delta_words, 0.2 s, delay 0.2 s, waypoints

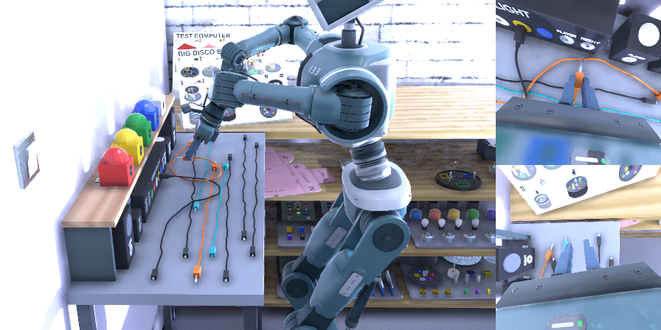R -73 624 2065, -10 86 51, 98 0 18, 21. L -190 725 1813, -51 86 0, -1 0 100, 14. Base. Camera 780, -1 39 92, 100 1 0

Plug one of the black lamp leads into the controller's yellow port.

R right 0 L left 13 down 8 away 2 cw 2 close 14 B500500500
